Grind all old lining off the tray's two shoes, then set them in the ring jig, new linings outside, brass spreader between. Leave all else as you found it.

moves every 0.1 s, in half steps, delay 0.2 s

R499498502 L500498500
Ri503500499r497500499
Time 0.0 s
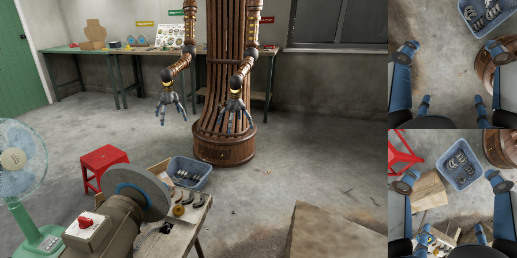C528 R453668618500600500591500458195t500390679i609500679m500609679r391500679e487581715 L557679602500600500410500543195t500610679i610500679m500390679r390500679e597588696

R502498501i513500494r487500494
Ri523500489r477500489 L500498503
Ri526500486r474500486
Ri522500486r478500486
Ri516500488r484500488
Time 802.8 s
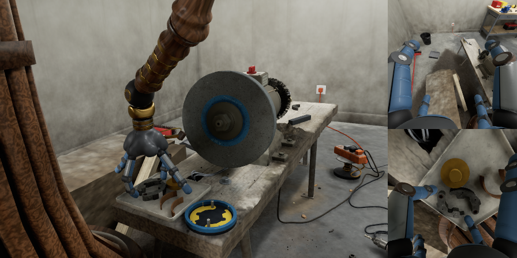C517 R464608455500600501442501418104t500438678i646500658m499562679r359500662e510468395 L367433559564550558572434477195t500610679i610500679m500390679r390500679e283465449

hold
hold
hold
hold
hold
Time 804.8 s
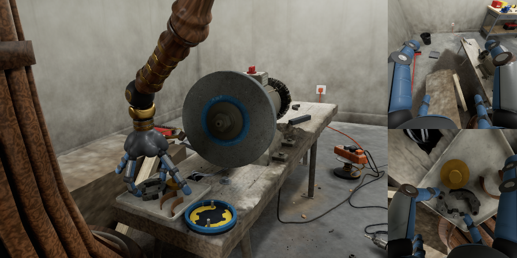C517 R464608455500600500442500418087t500446678i639500663m500554678r361500664e510468395 L367433559564550558572434477195t500610679i610500679m500390679r390500679e283465449

Ri494500504r508500505
Ri495500503r508500505
Ri498500502r508500505
Ri496500502r508500505
Ri495500503r507500504
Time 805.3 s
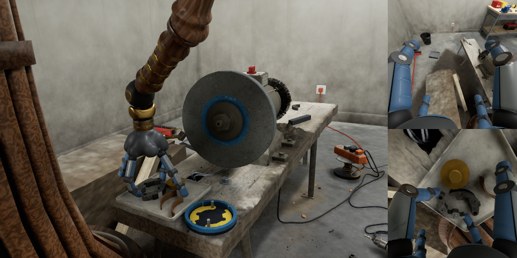C517 R464608455500600500442500418087t500446678i629500671m500554678r372500671e510468395 L367433559564550558572434477195t500610679i610500679m500390679r390500679e283465449

hold
Ri495500502
hold
hold
Ri496500502r494500496
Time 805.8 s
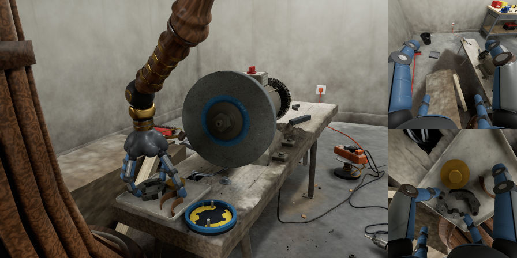C517 R464608455500600500442500418087t500446678i622500674m500554678r380500676e510468395 L367433559564550558572434477195t500610679i610500679m500390679r390500679e283465449

hold
Rr494500496
Rr494500495
Rr494500495
Rr493500494
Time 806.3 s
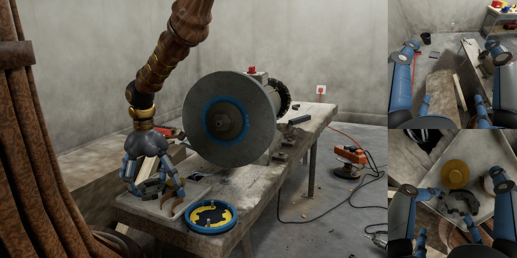C517 R464608455500600500442500418087t500446678i618500676m500554678r374500672e510468395 L367433559564550558572434477195t500610679i610500679m500390679r390500679e283465449

Rr490500493
Rr490500492
hold
hold
hold
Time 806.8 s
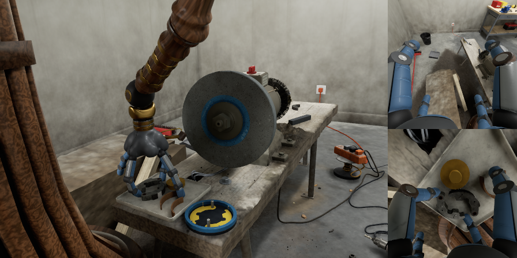C517 R464608455500600500442500418087t500446678i617500676m500554678r362500662e510468395 L367433559564550558572434477195t500610679i610500679m500390679r390500679e283465449

Rr499500499
Rr498500499
hold
hold
hold
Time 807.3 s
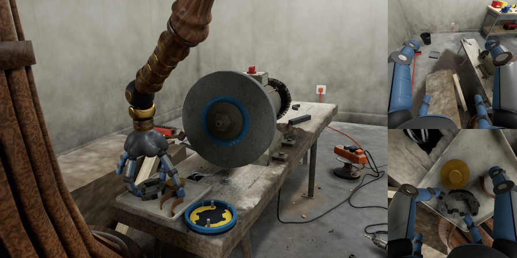C517 R464608455500600500442500418087t500446678i617500676m500554678r361500661e510468395 L367433559564550558572434477195t500610679i610500679m500390679r390500679e283465449

hold
hold
hold
hold
hold
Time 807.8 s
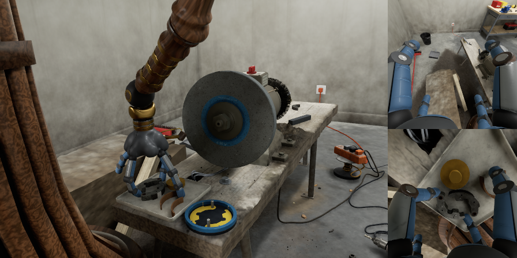C517 R464608455500600500442500418087t500446678i617500676m500554678r359500660e510468395 L367433559564550558572434477195t500610679i610500679m500390679r390500679e283465449

hold
hold
hold
hold
hold
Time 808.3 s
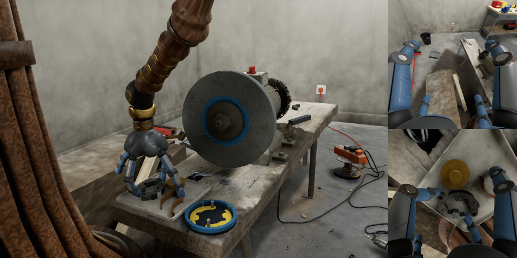C517 R464608455500600500442500418087t500446678i617500676m500554678r359500660e510468395 L367433559564550558572434477195t500610679i610500679m500390679r390500679e283465449

hold
hold
hold
hold
hold
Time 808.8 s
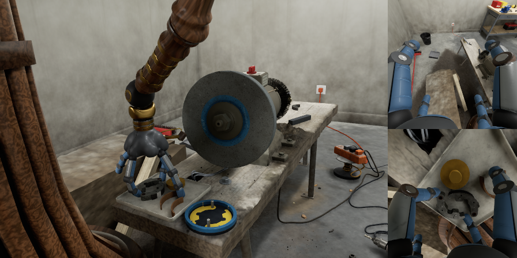C517 R464608455500600500442500418087t500446678i617500676m500554678r359500660e510468395 L367433559564550558572434477195t500610679i610500679m500390679r390500679e283465449

hold
hold
hold
hold
hold
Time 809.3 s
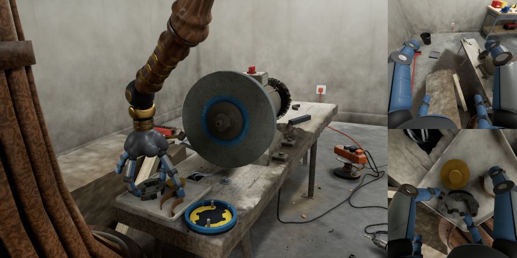C517 R464608455500600500442500418087t500446678i617500676m500554678r359500660e510468395 L367433559564550558572434477195t500610679i610500679m500390679r390500679e283465449

hold
hold
hold
hold
hold
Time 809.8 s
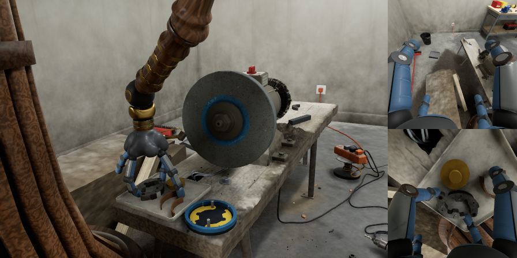C517 R464608455500600500442500418087t500446678i617500676m500554678r359500660e510468395 L367433559564550558572434477195t500610679i610500679m500390679r390500679e283465449

hold
hold
hold
hold
hold
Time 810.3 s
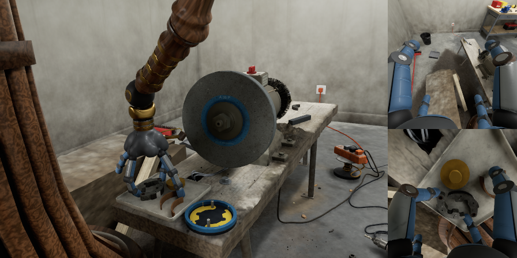C517 R464608455500600500442500418087t500446678i617500676m500554678r359500660e510468395 L367433559564550558572434477195t500610679i610500679m500390679r390500679e283465449

hold
hold
hold
hold
hold
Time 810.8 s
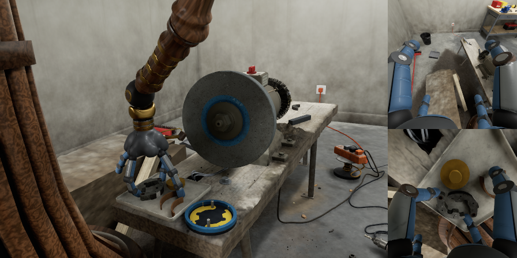C517 R464608455500600500442500418087t500446678i617500676m500554678r359500660e510468395 L367433559564550558572434477195t500610679i610500679m500390679r390500679e283465449

hold
hold
hold
hold
hold
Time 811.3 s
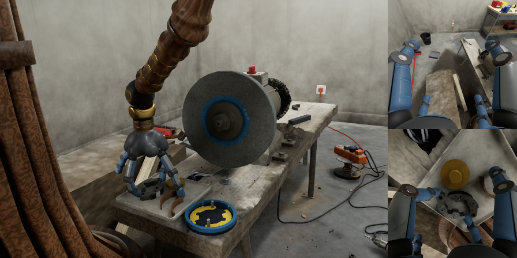C517 R464608455500600500442500418087t500446678i617500676m500554678r359500660e510468395 L367433559564550558572434477195t500610679i610500679m500390679r390500679e283465449

hold
hold
hold
hold
hold
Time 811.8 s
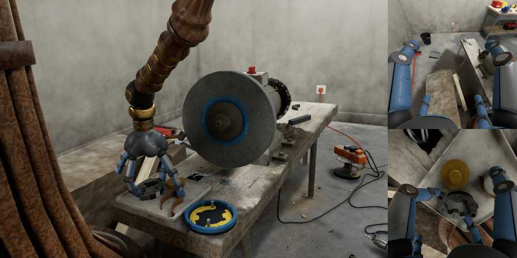C517 R464608455500600500442500418087t500446678i617500676m500554678r359500660e510468395 L367433559564550558572434477195t500610679i610500679m500390679r390500679e283465449

hold
hold
hold
hold
hold
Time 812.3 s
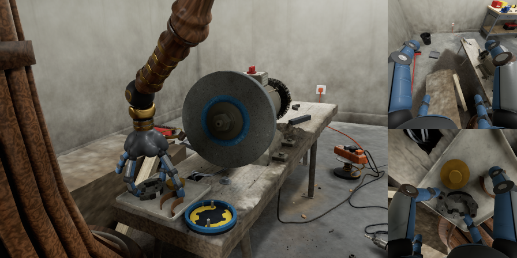C517 R464608455500600500442500418087t500446678i617500676m500554678r359500660e510468395 L367433559564550558572434477195t500610679i610500679m500390679r390500679e283465449

hold
hold
R499482502
R498460499
R494438493
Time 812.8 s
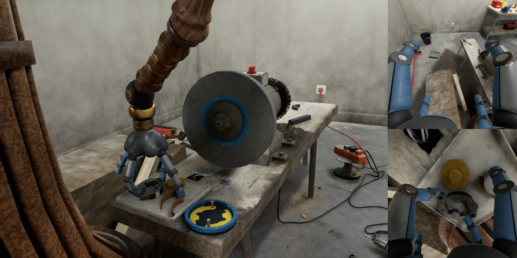C517 R464608455500600500442500418087t500446678i617500677m500554678r359500660e511468395 L367433559564550558572434477195t500610679i610500679m500390679r390500679e283465449

R492416488498504499500
R503398484493514497500
R516388483486526496500
R526382486483536494500
R531378485480542491500
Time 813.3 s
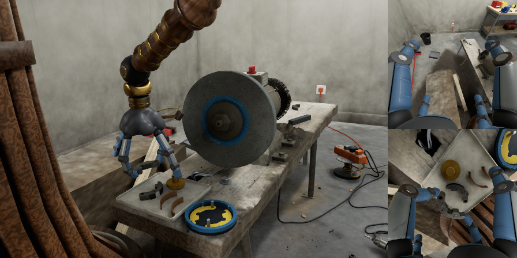C517 R465586451502600497436499423087t500446678i617500677m501554678r359500660e520461386 L367433559564550558571434477195t500610679i610500679m500390679r390500679e283465449

R533376486479542488500
R534376487478542486500e505486474
R534378487479542484500e498492479
R534378487480542482500e491500481
R536378492479544478500e509496504
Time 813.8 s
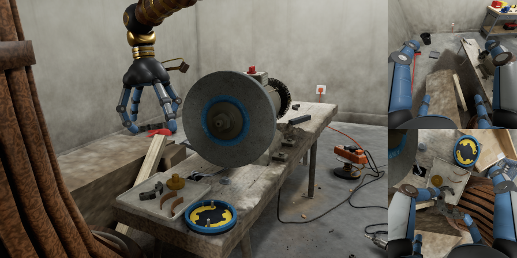C517 R474552446507598479412496453087t500446678i617500677m500554678r359500660e522457378 L367433559564550558571434477195t500610679i610500679m500390679r390500679e283465449

R536386499479544478500e540480538
R534418513481538478500e556472560
R531450525485530480500e566462578
R527464532489526482500e572450588
R529470542489528482500e566446591
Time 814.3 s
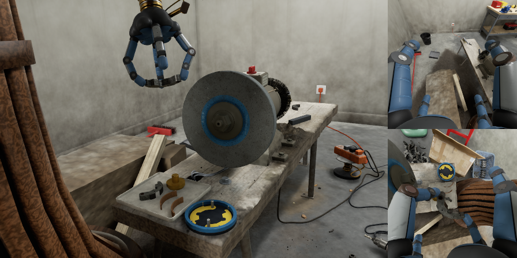C517 R483523445512591461401509490087t500446678i617500677m500554678r359500660e531453389 L367433559564550558572434477195t500610679i610500679m500390679r390500679e283465449

R537484563488532479500e550452604
R541498580487534475500e534458610
R542508583489532475500e520468597
R540516573494526480500e509476572
R532522550497514488500e505484537
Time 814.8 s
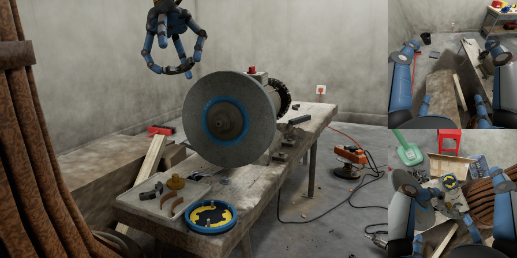C517 R494518460517583446406529516087t500447678i617500677m500554678r359500660e541442419 L367433559564550558572434477195t500610679i610500679m500390679r390500679e283465449

R523524526500504496500e505490509
R518526515503500499500
R517526512503500499500
R510516507
R503506503
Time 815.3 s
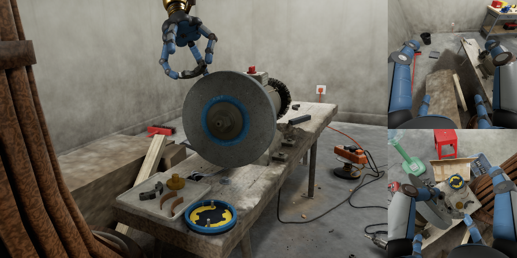C517 R501524469518580443410537524087t500447678i617500677m500554678r359500660e541441426 L367433559564550558572434477195t500610679i610500679m500390679r390500679e283465449

hold
hold
hold
hold
hold
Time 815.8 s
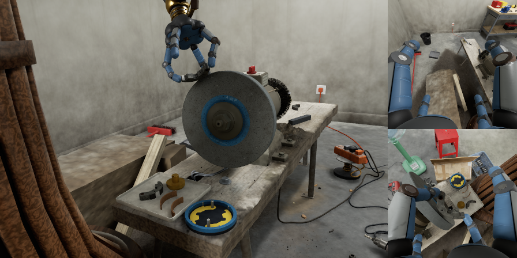C517 R502525470518580443410537524087t500447678i617500677m500554678r359500660e541441426 L367433559564550558572434477195t500610679i610500679m500390679r390500679e283465449

hold
hold
hold
hold
hold
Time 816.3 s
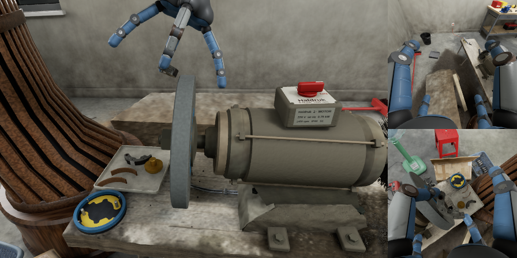C532 R480539383456580460484537591087t500447678i617500677m500554678r359500660e457455329 L503447544580550467510434426195t500610679i610500679m500390679r390500679e367479572

hold
hold
hold
hold
hold
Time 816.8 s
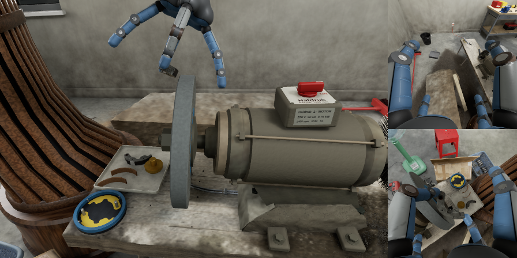C532 R480539383456580460484537591087t500447678i617500677m500554678r359500660e457455329 L503447544580550467510434426195t500610679i610500679m500390679r390500679e367479572

hold
hold
hold
hold
hold
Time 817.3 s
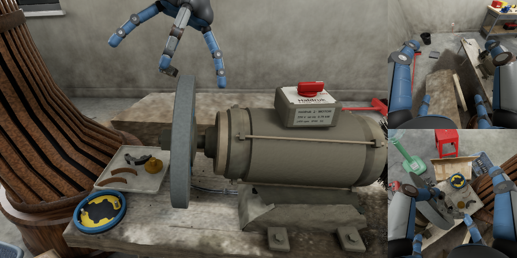C532 R480539383456580460484537591087t500447678i617500677m500554678r359500660e457455329 L503447544580550467510434426195t500610679i610500679m500390679r390500679e367479572

hold
hold
hold
hold
hold
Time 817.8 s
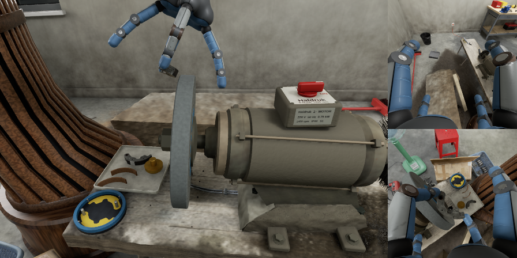C532 R480539383456580460484537591087t500447678i617500677m500554678r359500660e457455329 L503447544580550467510434426195t500610679i610500679m500390679r390500679e367479572

hold
hold
hold
hold
hold
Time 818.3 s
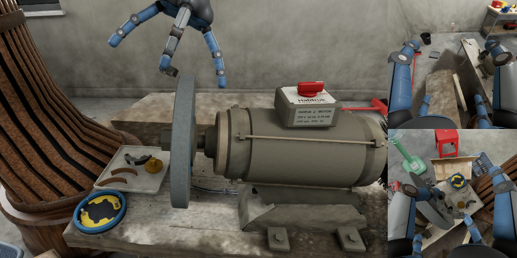C532 R480539383456580460484537591087t500447678i617500677m500554678r359500660e457455329 L503447544580550467510434426195t500610679i610500679m500390679r390500679e367479572

hold
hold
hold
hold
hold
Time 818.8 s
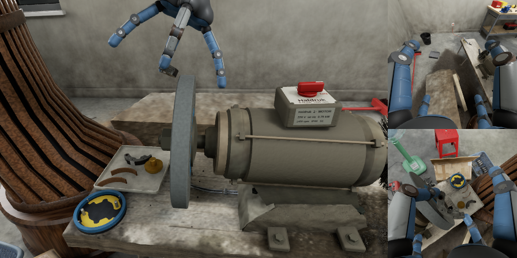C532 R480539383456580460484537591087t500447678i617500677m500554678r359500660e457455329 L503447544580550467510434426195t500610679i610500679m500390679r390500679e367479572

hold
hold
hold
hold
hold
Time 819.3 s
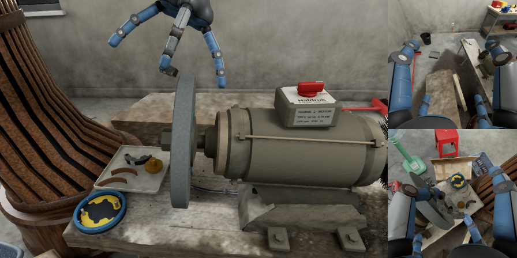C532 R480539383456580460484537591087t500447678i617500677m500554678r359500660e457455329 L503447544580550467510434426195t500610679i610500679m500390679r390500679e367479572

hold
hold
hold
hold
hold
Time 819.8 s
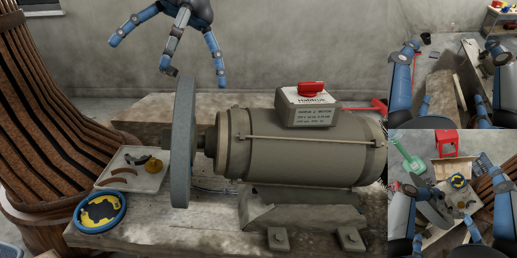C532 R480539383456580460484537591087t500447678i617500677m500554678r359500660e457455329 L503447544580550467510434426195t500610679i610500679m500390679r390500679e367479572

hold
hold
hold
hold
hold
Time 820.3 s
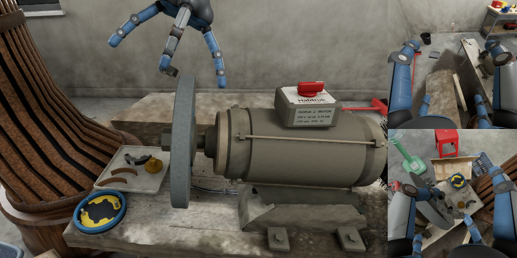C532 R480539383456580460484537591087t500447678i617500677m500554678r359500660e457455329 L503447544580550467510434426195t500610679i610500679m500390679r390500679e367479572

hold
hold
hold
hold
hold
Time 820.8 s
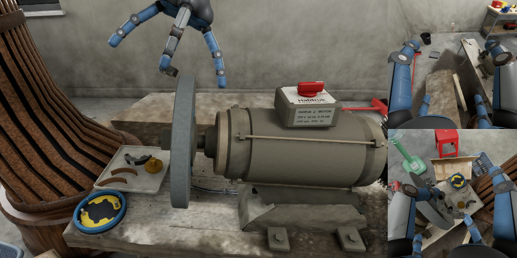C532 R480539383456580460484537591087t500447678i617500677m500554678r359500660e457455329 L503447544580550467510434426195t500610679i610500679m500390679r390500679e367479572

hold
hold
hold
hold
hold
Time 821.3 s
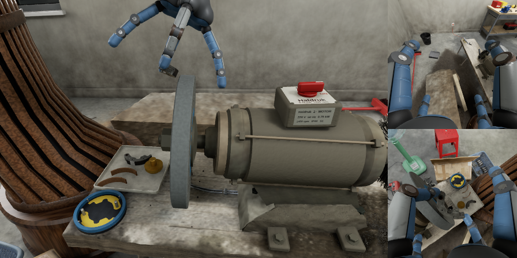C532 R480539383456580460484537591087t500447678i617500677m500554678r359500660e457455329 L503447544580550467510434426195t500610679i610500679m500390679r390500679e367479572

hold
hold
hold
hold
hold
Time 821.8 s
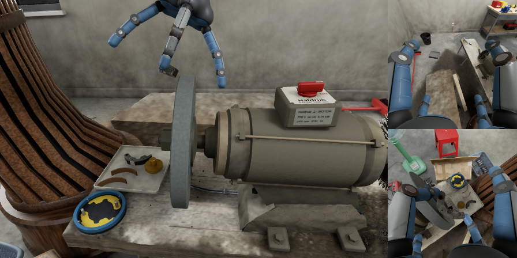C532 R480539383456580460484537591087t500447678i617500677m500554678r359500660e457455329 L503447544580550467510434426195t500610679i610500679m500390679r390500679e367479572

hold
hold
hold
hold
hold
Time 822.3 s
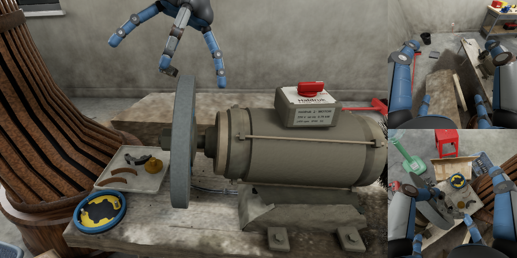C532 R480539383456580460484537591087t500447678i617500677m500554678r359500660e457455329 L503447544580550467510434426195t500610679i610500679m500390679r390500679e367479572

hold
hold
hold
R505504503502498496500
R508506501502496493500
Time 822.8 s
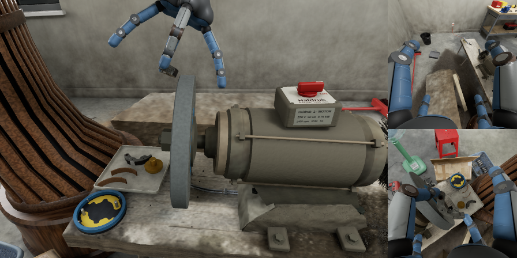C532 R480539383456580460484537591087t500447678i617500677m500554678r359500660e457455329 L503447544580550467510434426195t500610679i610500679m500390679r390500679e367479572

R506504500
hold
hold
hold
hold
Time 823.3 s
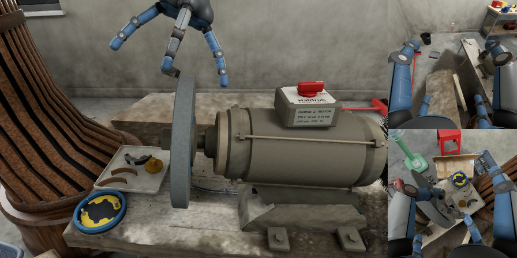C532 R481540383459582460483537592087t500447678i617500677m500554678r359500660e457454329 L503447544580550467510434426195t500610679i610500679m500390679r390500679e367479572

hold
hold
hold
hold
hold
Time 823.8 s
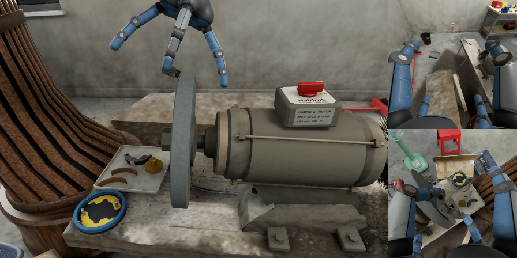C532 R481540383459582460483537592087t500447678i617500677m500554678r359500660e457454329 L503447544580550467510434426195t500610679i610500679m500390679r390500679e367479572

R507504502
R508504501
R508504501
R506502500502500499500
R504502502
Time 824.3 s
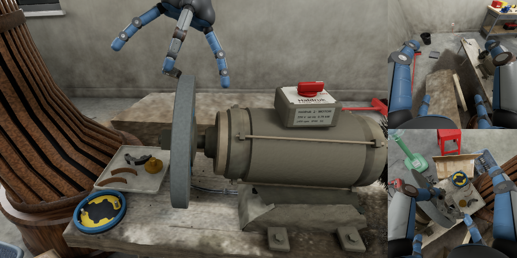C532 R482541382459582460483537592087t500447678i617500677m500554678r359500660e457454329 L503447544580550467510434426195t500610679i610500679m500390679r390500679e367479572

hold
hold
hold
hold
hold
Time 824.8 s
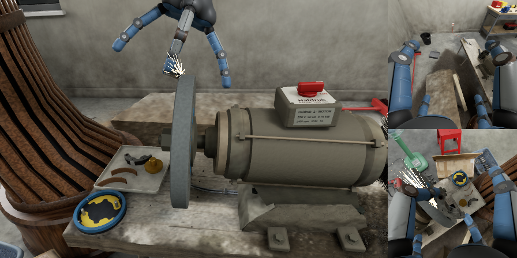C532 R482541382460582460483536592087t500446678i617500677m502554678r359500660e457454329 L503447544580550467510434426195t500610679i610500679m500390679r390500679e367479572

hold
hold
hold
hold
hold
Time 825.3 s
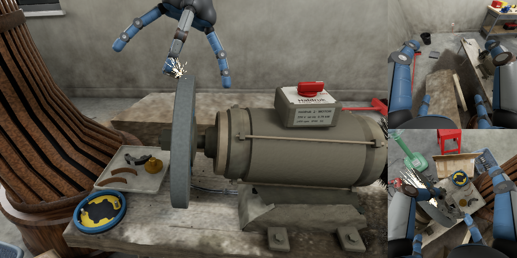C532 R482541382460582460483536592087t500446678i617500677m502554678r359500660e457454329 L503447544580550467510434426195t500610679i610500679m500390679r390500679e367479572

hold
hold
hold
hold
hold
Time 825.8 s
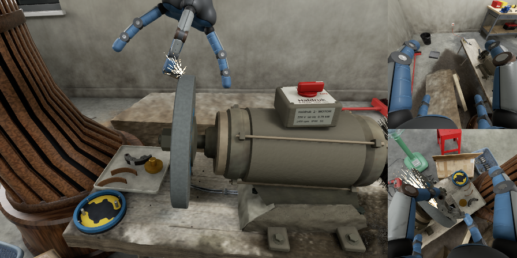C532 R482541382460582460483536592087t500446678i617500677m502554678r359500660e457454329 L503447544580550467510434426195t500610679i610500679m500390679r390500679e367479572

hold
hold
R500502503
R500502503
hold
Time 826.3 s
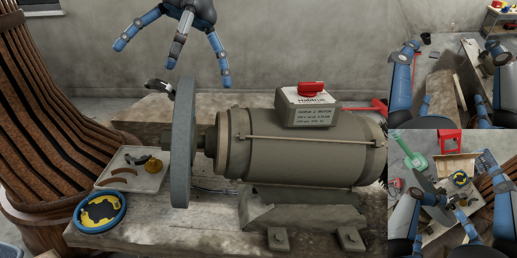C532 R483541382460583460483536592023t500473668i617500677m500516663r359500660e457454329 L503447544580550467510434426195t500610679i610500679m500390679r390500679e367479572

hold
hold
hold
R500502503
R493498504
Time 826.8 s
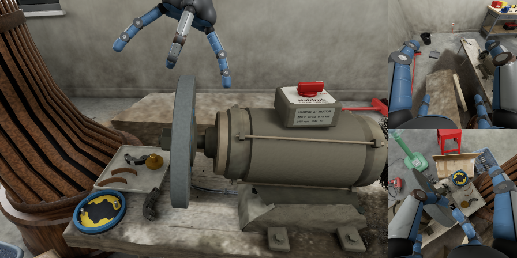C532 R482541382460583460483536592019t500474668i617500677m500513661r359500660e457454329 L503447544580550467510434426195t500610679i610500679m500390679r390500679e367479572

R488496505
R491496505
hold
hold
hold
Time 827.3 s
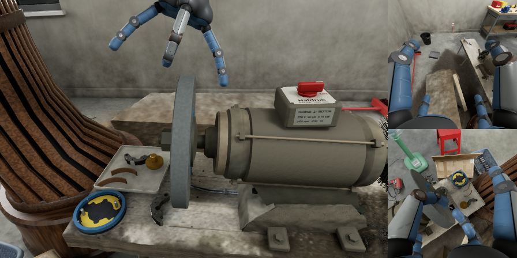C532 R480540383460583460483536592019t500474668i617500677m500513661r359500660e456454328 L503447544580550467510434426195t500610679i610500679m500390679r390500679e367479572

hold
hold
R501502504
hold
hold
